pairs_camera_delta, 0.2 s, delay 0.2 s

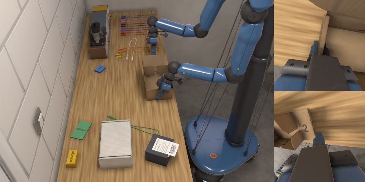R 116 -252 1953, 6 93 37, -2 -37 93, 0. L 129 32 1705, -35 73 59, -4 -64 77, 14. Base. Camera 2056, -5 -74 -67

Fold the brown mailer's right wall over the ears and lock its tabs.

R: position x=-1 y=-12 z=+50 rotation rx=-0.3 ry=+0.1 rz=+0.0 grip=+1 | L: position x=-1 y=+1 z=+2 rotation rx=-1.2 ry=+0.1 rz=-0.1 grip=-3 | base forward=+0 left=+0 turn_left=+0.0
